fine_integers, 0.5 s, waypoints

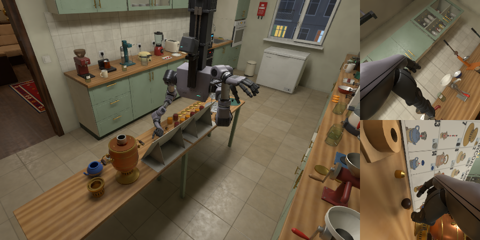R 319 -216 48, 80 -9 -59, 20 97 13, 25, tips 15 19 124, 23 74 125, 5 44 75, -11 40 67, -27 38 60. L 511 433 683, 27 67 -69, -50 -51 -69, 96, tips 15 12 123, 26 -105 124, 5 -106 125, -16 -106 122, -40 -102 103. Base. Camera 1438 481 1117, -77 -33 -55, -41 91 4
31876,-21602,4831,3009,21793,288,2515,1510,1876,12410,2295,7428,12524,500,4353,7451,-1129,4003,6656,-2703,3760,5987,51102,43291,68343,-22084,7596,-553,9600,1503,1199,12308,2592,-10544,12443,500,-10620,12530,-1612,-10633,12168,-3973,-10203,10318,0,0,0

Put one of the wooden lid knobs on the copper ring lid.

31980,-21794,2063,3011,21797,282,2543,1512,1961,12412,2298,7374,12572,500,4356,7478,-1135,4018,6622,-2736,3777,5945,51138,43327,68293,-22087,7597,-552,9600,1500,1195,12309,2592,-10541,12444,500,-10617,12530,-1612,-10633,12168,-3972,-10201,10319,45,-7,1
